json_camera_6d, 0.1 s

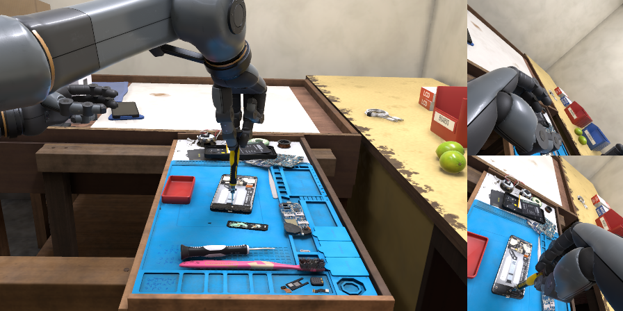R 2 -28 694, 1 94 35, 40 -32 86, 4, tips 16 35 123, 24 57 124, 6 54 125, -14 43 56. L -227 -91 759, 100 7 -3, -6 40 -92, 43, tips 17 -17 124, 26 -76 125, 6 -76 125, -13 -40 67. Camera 353, 3 -93 -36
{"right": {"position": [0.002, -0.028, 0.694], "rotation": [-0.916, -0.132, 0.379, 0.401, -0.324, 0.857], "gripper": 0.004, "thumb": [0.016, 0.035, 0.123], "index": [0.024, 0.057, 0.124], "middle": [0.006, 0.054, 0.125], "ring": [-0.014, 0.043, 0.056]}, "left": {"position": [-0.227, -0.091, 0.759], "rotation": [0.050, -0.915, -0.401, -0.057, 0.399, -0.915], "gripper": 0.043, "thumb": [0.017, -0.017, 0.124], "index": [0.026, -0.076, 0.125], "middle": [0.006, -0.076, 0.125], "ring": [-0.013, -0.040, 0.067]}}

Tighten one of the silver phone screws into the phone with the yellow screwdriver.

{"right": {"position": [0.002, -0.029, 0.695], "rotation": [-1.000, -0.009, 0.029, 0.030, -0.368, 0.929], "gripper": 0.000, "thumb": [0.017, 0.046, 0.120], "index": [0.024, 0.050, 0.122], "middle": [0.006, 0.049, 0.122], "ring": [-0.014, 0.043, 0.056]}, "left": {"position": [-0.227, -0.091, 0.760], "rotation": [0.050, -0.915, -0.401, -0.057, 0.398, -0.916], "gripper": 0.043, "thumb": [0.017, -0.017, 0.124], "index": [0.026, -0.076, 0.125], "middle": [0.006, -0.076, 0.125], "ring": [-0.013, -0.040, 0.066]}}
